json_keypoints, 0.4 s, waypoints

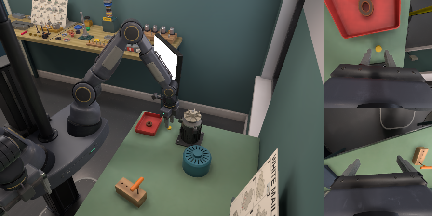R 318 -289 1081, 0 0 -100, 0 100 0, 110. L 364 434 862, 0 0 -100, 4 100 0, 38. Camera 841 -414 1751, -41 66 -63, 85 52 0
{"right": {"points": [317.8, -288.8, 1201.3, 317.5, -353.9, 1081.4, 317.6, -223.9, 1081.3]}, "left": {"points": [364.1, 434.7, 981.9, 365.4, 463.1, 861.8, 363.3, 405.5, 862.1]}}

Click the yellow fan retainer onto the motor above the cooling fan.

{"right": {"points": [318.0, -288.7, 1201.3, 317.8, -353.7, 1081.3, 317.9, -223.7, 1081.3]}, "left": {"points": [365.2, 435.7, 952.7, 365.8, 464.9, 832.8, 363.7, 407.3, 832.7]}}
